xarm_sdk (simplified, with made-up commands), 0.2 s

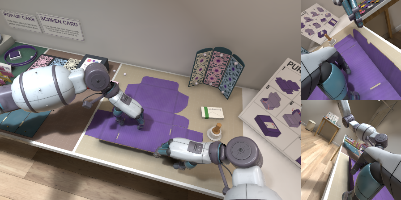R 533 -323 76, 6 38 -92, 10 92 38, 35, tips 21 20 153, 22 96 154, 8 55 93. L 667 -142 22, 1 0 -100, 0 100 0, 36, tips 21 -20 153, 22 -98 154, 8 -54 93. Base. Camera 236 -320 745, 62 14 -77, 26 -97 3
right.set_servo_cartesian([533.1, -322.7, 75.9, 157.5, 0.8, 173.3])
right.set_gripper_position(252)
right.move_thumb(21.4, 19.8, 153.3)
right.move_index(21.6, 96.2, 154.3)
right.move_middle(8.2, 54.6, 93.1)
left.set_servo_cartesian([667.0, -142.5, 22.0, -179.9, 0.3, -179.8])
left.set_gripper_position(255)
left.move_thumb(21.3, -19.8, 153.2)
left.move_index(21.8, -97.6, 154.3)
left.move_middle(8.5, -54.4, 92.9)
base.move(0.0, 0.0, 0.0)

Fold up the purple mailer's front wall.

right.set_servo_cartesian([538.6, -327.0, 68.1, 153.3, 0.5, 176.1])
right.set_gripper_position(250)
right.move_thumb(21.4, 20.0, 153.3)
right.move_index(21.4, 96.1, 154.1)
right.move_middle(8.1, 54.9, 92.8)
left.set_servo_cartesian([666.6, -141.7, 6.2, -180.0, 0.1, -180.3])
left.set_gripper_position(204)
left.move_thumb(21.3, -26.8, 152.6)
left.move_index(21.8, -91.6, 153.8)
left.move_middle(8.5, -53.9, 89.9)
